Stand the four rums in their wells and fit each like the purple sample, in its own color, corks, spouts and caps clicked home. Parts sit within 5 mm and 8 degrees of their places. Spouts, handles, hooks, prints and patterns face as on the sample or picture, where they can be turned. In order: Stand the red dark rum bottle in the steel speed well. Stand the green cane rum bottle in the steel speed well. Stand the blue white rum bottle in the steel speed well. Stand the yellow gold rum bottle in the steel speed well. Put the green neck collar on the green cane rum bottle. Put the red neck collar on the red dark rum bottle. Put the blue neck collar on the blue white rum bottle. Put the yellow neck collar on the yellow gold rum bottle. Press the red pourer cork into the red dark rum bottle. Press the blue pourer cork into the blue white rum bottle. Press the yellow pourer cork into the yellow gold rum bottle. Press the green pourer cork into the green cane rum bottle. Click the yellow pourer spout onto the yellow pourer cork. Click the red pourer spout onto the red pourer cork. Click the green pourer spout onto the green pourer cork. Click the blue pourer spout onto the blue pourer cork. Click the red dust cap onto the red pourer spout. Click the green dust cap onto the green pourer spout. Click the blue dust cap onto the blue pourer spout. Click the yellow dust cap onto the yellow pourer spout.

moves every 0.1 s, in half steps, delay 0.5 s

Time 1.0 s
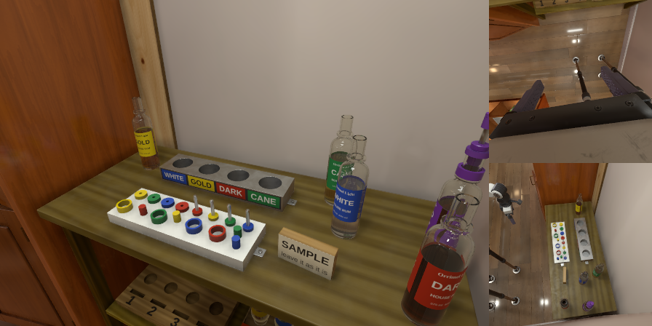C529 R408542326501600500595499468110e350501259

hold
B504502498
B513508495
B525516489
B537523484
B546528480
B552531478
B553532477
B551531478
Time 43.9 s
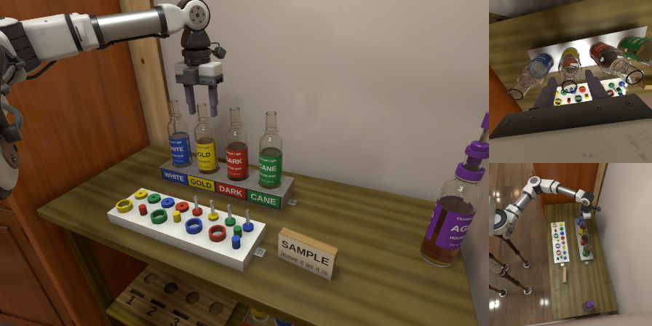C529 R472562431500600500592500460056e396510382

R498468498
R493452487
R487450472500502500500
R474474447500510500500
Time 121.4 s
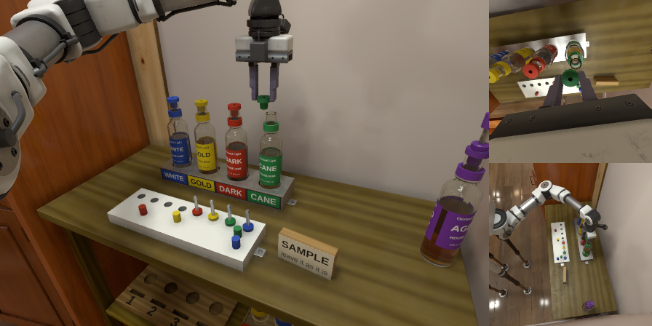C529 R512546408499600500593501464031e424502389

hold
hold
hold
hold
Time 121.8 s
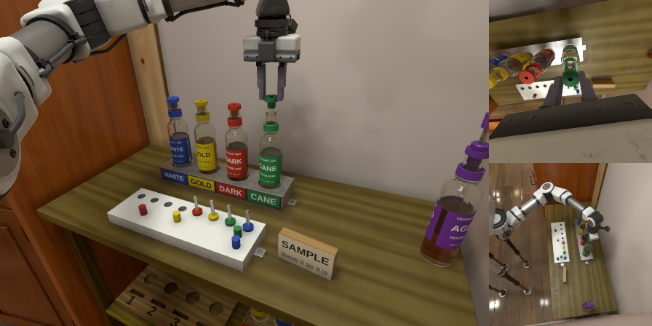C529 R515546409500600500593500464031e428502389

hold
hold
R498506500
R498514500
R500518502
R500518502
R500514500
R500512500
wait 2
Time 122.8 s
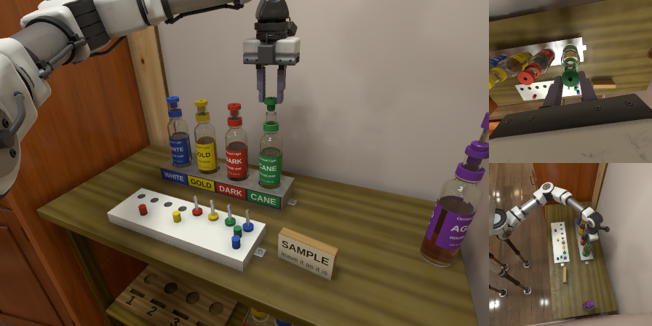C529 R515548409500600500593500464031e427503390

hold
R500506500
R500514500
R500518500
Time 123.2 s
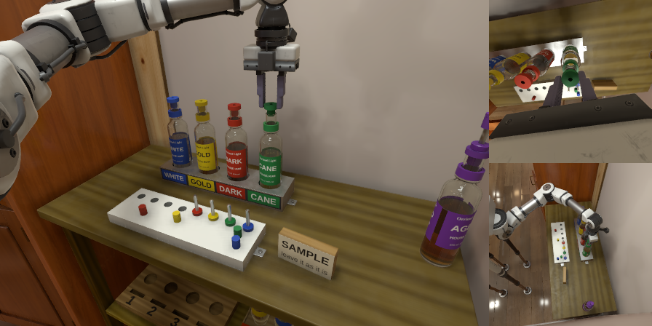C529 R515551409500600500593500464031e427504390

R500518500
R500520500
R500530500
R500534502
R500540502
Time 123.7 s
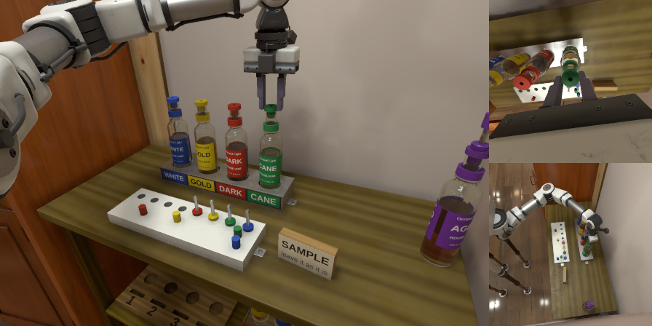C529 R515553409500600500593500464031e427505390

R500542502
R502506504500500500500
hold
hold
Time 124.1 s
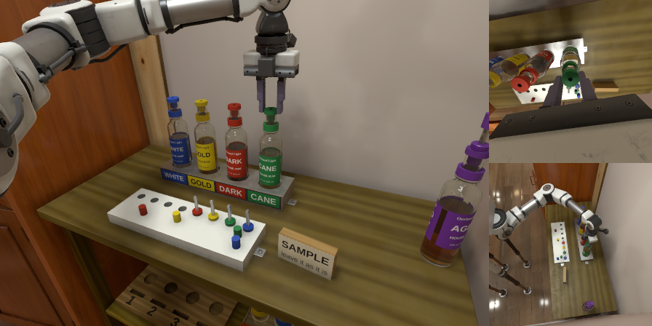C529 R515554409500600500593500464031e427506390

hold
hold
R502500498498500502500
R502496498
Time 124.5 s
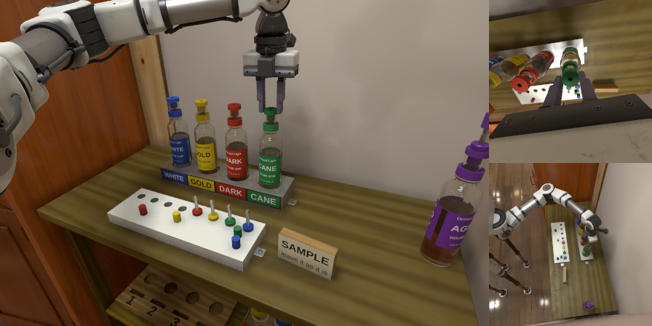C529 R515554409500600501593500464031e427506390

R500494498498500502500
hold
R500492500
hold
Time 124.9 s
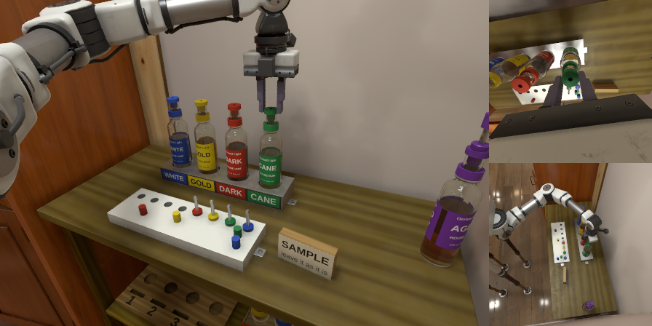C529 R515554410501600501593500464031e427506390

hold
hold
R500500500
R500504498500500500516
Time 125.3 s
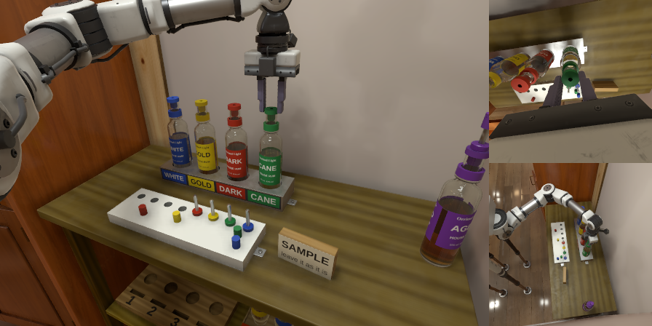C529 R515554409499600500593500464031e427505390

R498504498
R498502500
hold
hold
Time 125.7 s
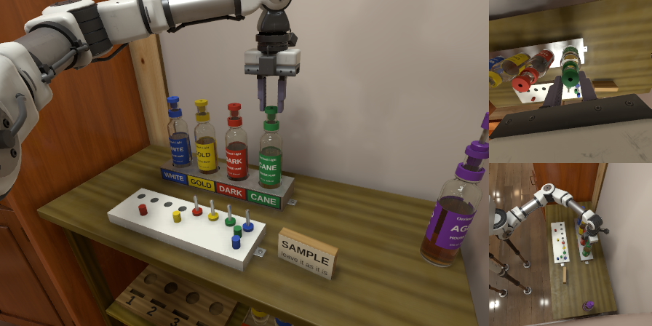C529 R515553409499600500593500464031e427505390

hold
hold
R500486500
R496472496
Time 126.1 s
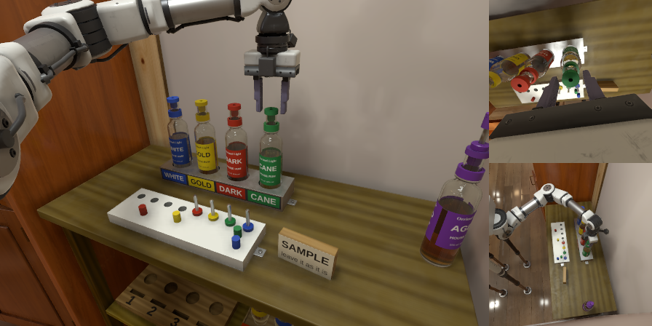C529 R515554409500600500593500464047e427505390

R478468481
R458476465
R441504453
R432534446500502500483
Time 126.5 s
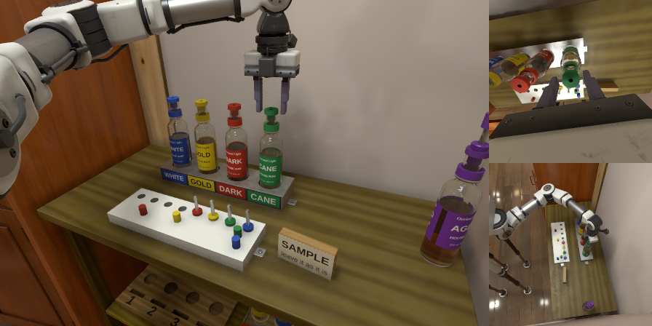C529 R515554409499600500593500464047e427505390

R434560446
R437572449498500500500
R443580453
R446582458
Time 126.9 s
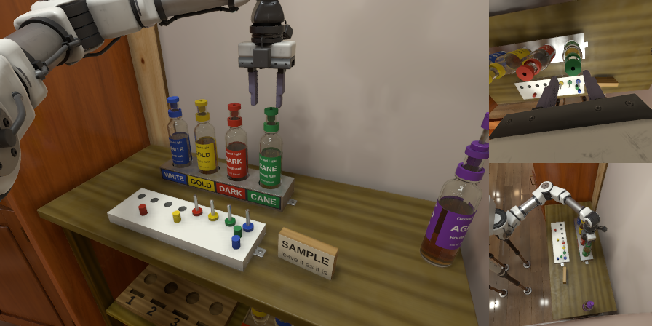C529 R511548406500600500593500464047e423503389

R450584460
R452586460
R456582465
R461574470
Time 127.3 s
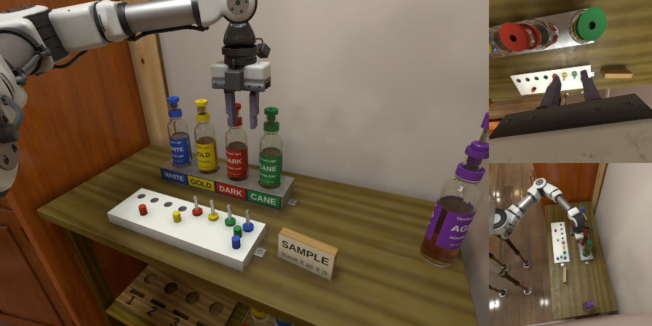C529 R497559395500600500593500464031e407508386

R472562477
R482546484
R491530493
R494516497
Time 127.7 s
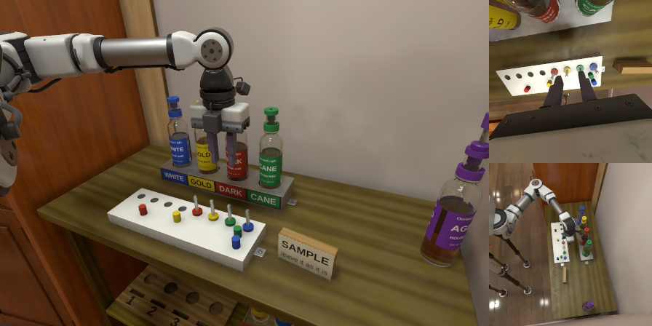C529 R486576386500600500593500464030e395517382

hold
R500502500
hold
hold
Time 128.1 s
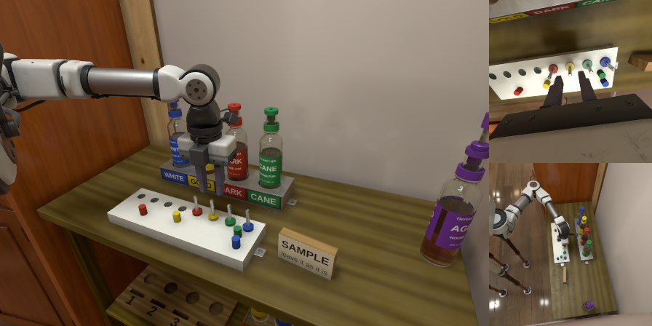C529 R480590381500600499593499464030e389523379

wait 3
R500524500e504516500
R500550500e504534498
R500560498
R500550498502500500500
R500530498
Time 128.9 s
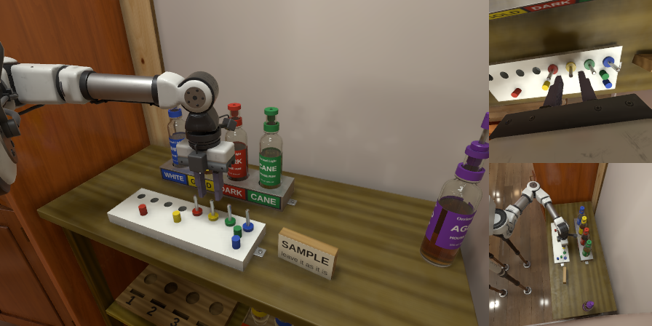C529 R480592380500600499593500464030e389524378

R500510500
hold
R500498500500500500470
hold
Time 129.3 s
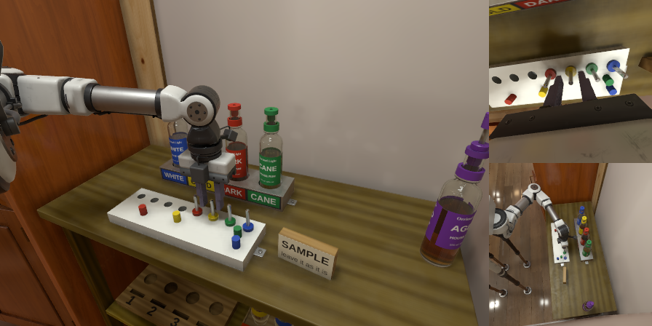C529 R480600380500600499593499464030e389529378

R500500500
hold
hold
hold
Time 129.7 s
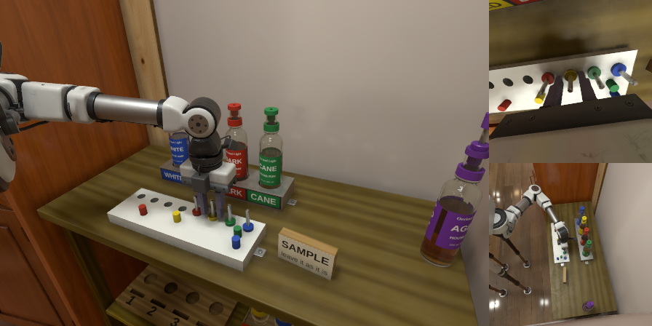C529 R480604380500600500593500464030e390531378

hold
hold
hold
hold
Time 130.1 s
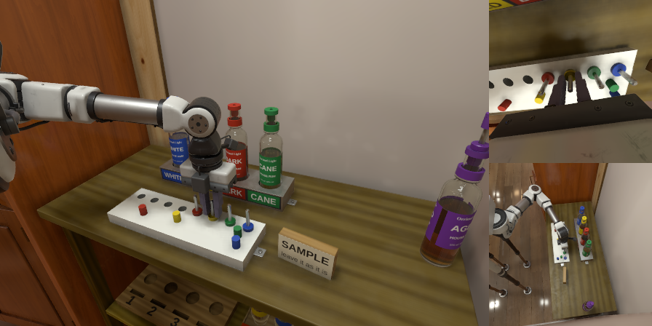C529 R480604380500600500593500464011e390531378

R500484500
R500466500
R500444500
R499428506
R495414524
R493408545
R491406561
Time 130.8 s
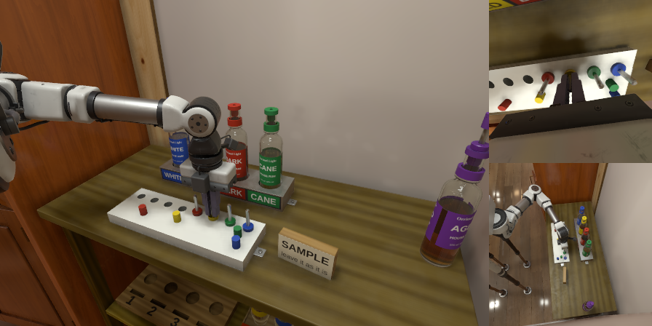C529 R480603380500600500593500464007e390530378

R490410567e498466498
R490412569
R488414569
R490412569
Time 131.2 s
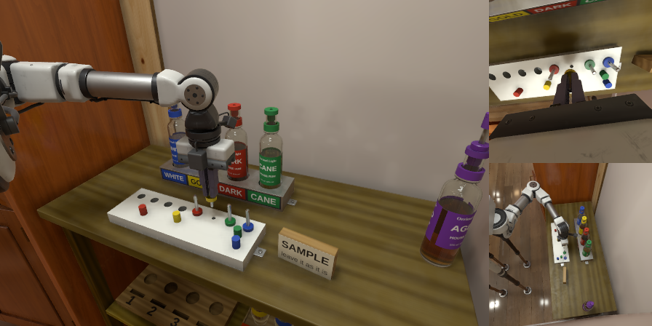C529 R479588382500600500593500464007e389522378

R490412569
R490414571
R488420573
R487434577e526444501
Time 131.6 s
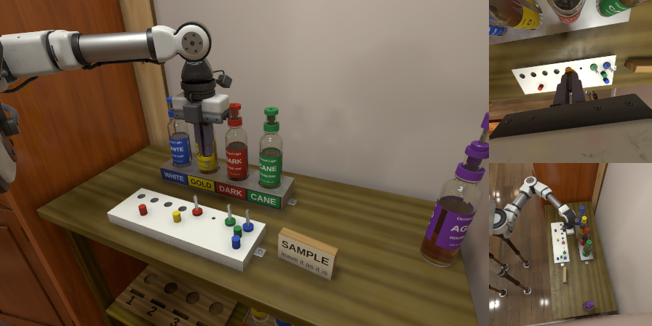C529 R477569396500600500593500464007e388513378

R487452577e526450501
R488472567e524474505
R490490551e517496508
R492500533e511504507
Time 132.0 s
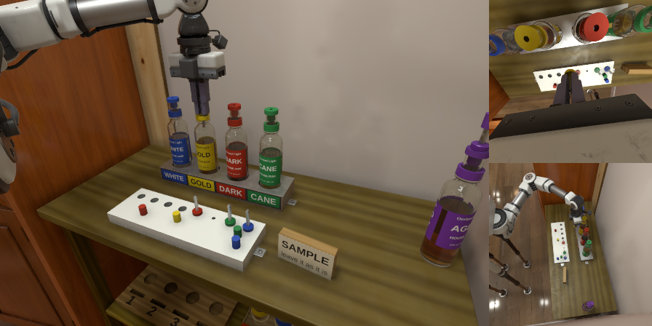C529 R475551411500600500593500464007e391505378

R496502518e508502505
R499502508e502500500
hold
hold
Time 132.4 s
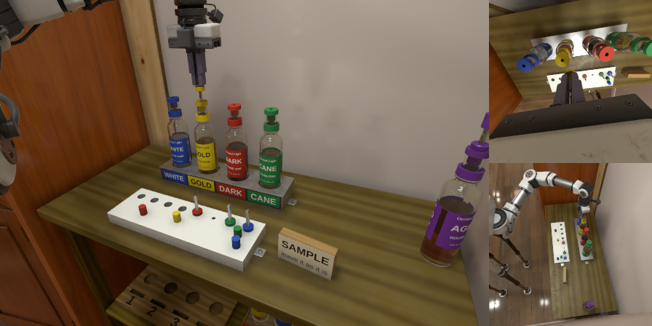C529 R473540426500600500593500464007e397496379

hold
hold
hold
hold
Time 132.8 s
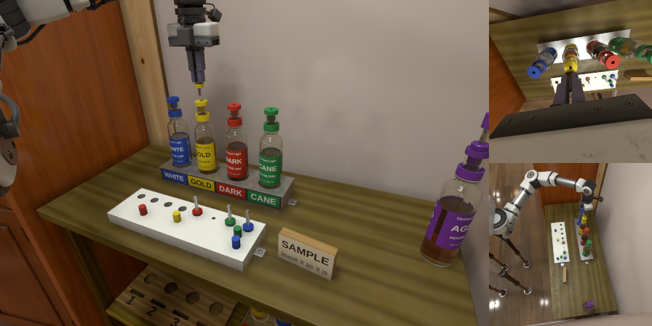C529 R472540431500600500593500464007e398497380

R500508500
R502514500
R502518500
R500520498
R500524500
R500528500
R500532500
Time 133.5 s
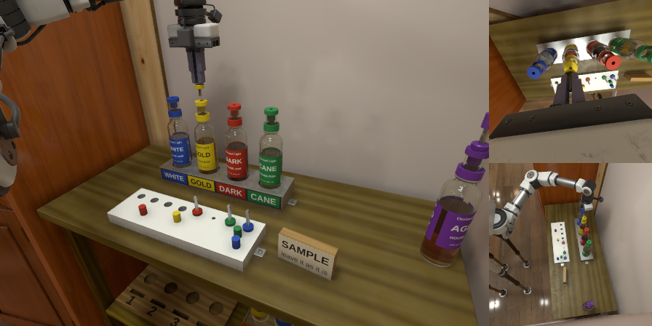C529 R472541431500600500593500464007e398497380

R500534500
R500532500
R500538500
R500540502
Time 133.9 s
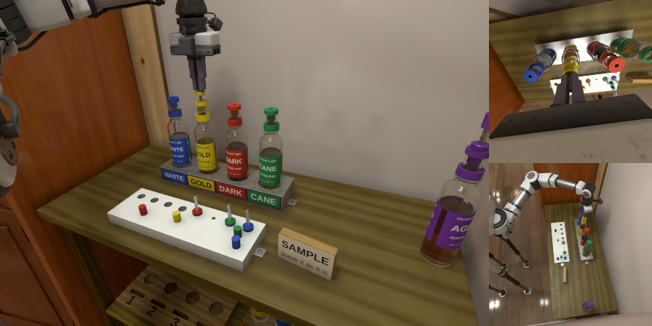C529 R472545431500600500593500464007e398499380

R500538502
R500526502
R500512502
R500504502
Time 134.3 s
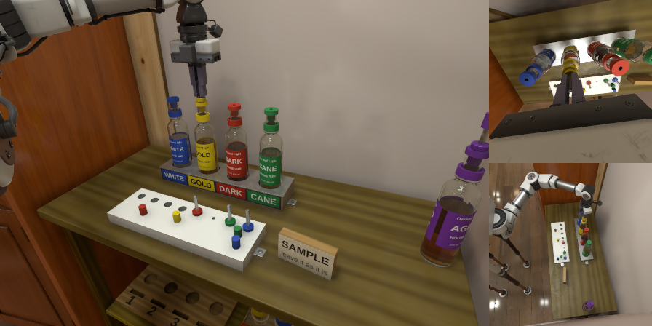C529 R472549431500600501593500464007e397501381

R500496502
R500494500
hold
hold
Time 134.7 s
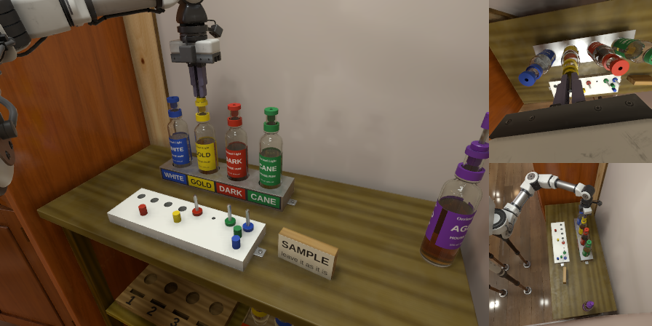C529 R472549431500600501593500464007e397501381

R500494500
hold
R500498500
R500502500500500500523
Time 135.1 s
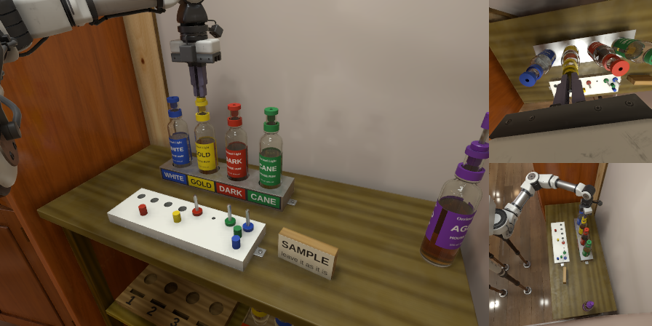C529 R472549431500600500593500464007e397501380

hold
hold
hold
hold
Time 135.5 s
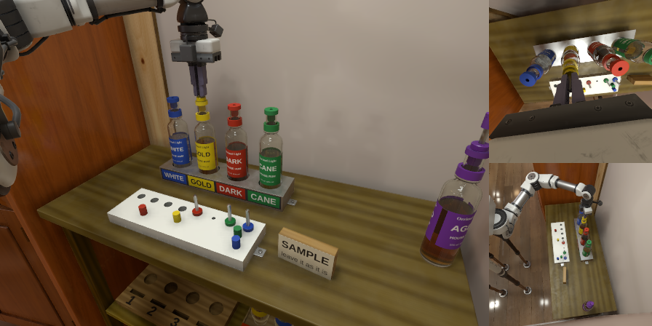C529 R472548431500600500593500464007e397501381

hold
hold
hold
R500486500
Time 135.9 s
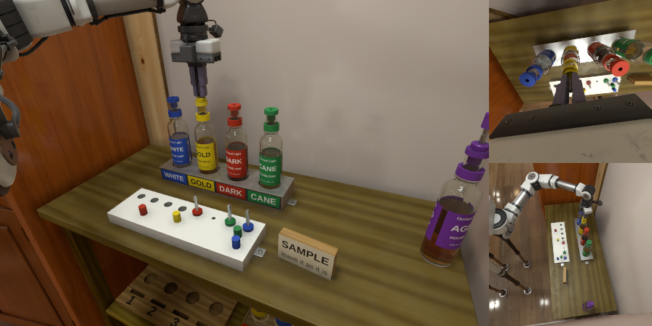C529 R472549431500600500593500464015e397501381

R500470498
R499448492
R498442480
R498466449
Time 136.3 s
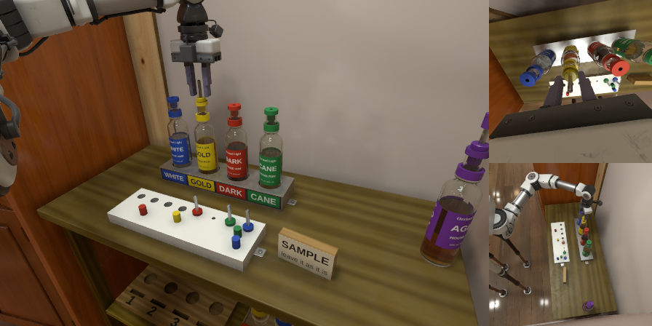C529 R472549431500600500593500464030e397501381

R497506419
R496546413
R495572421
R496588431
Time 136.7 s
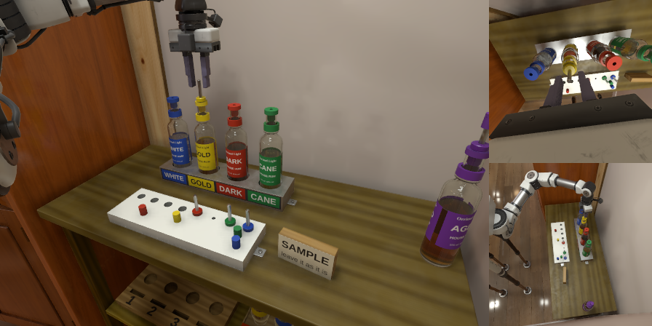C529 R472541430500600500593500464030e398498380

R497592437
R496594441
R496594443
R498594443
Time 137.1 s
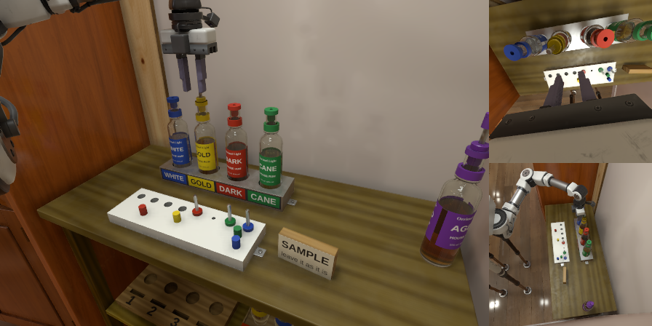C529 R471544415500600501593500464030e391497376

R498594445
R498588449
R497580453
R498564464
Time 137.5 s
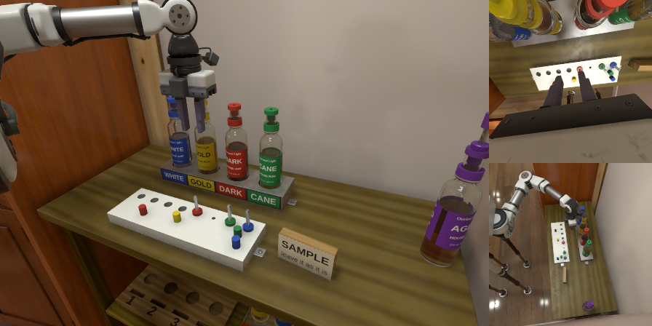C529 R470563401500600500593500464030e384505374

R499548476
R499530488
R499516494
R500506498
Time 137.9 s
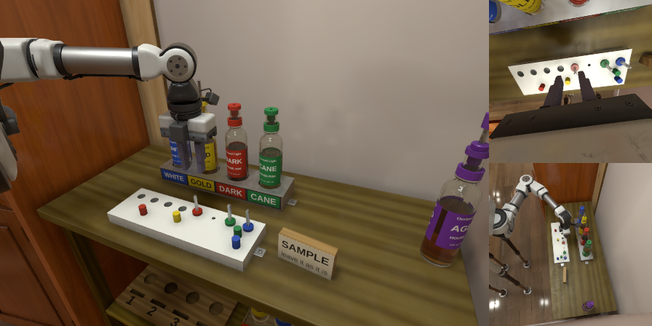C529 R470582390500600500593500464030e381514373

R500502500
hold
hold
hold
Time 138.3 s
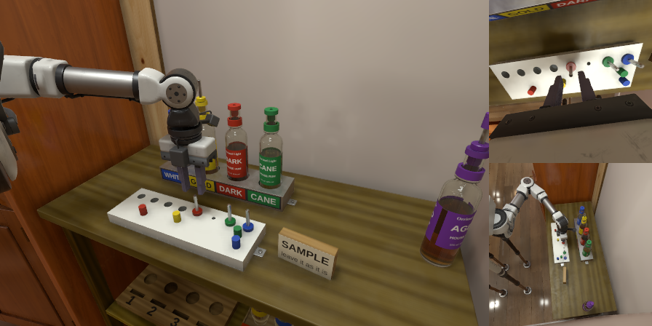C529 R470591385500600500593500464030e380519372

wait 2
R500524500
R500550500
R500558500
R500548500
R500530498
hold
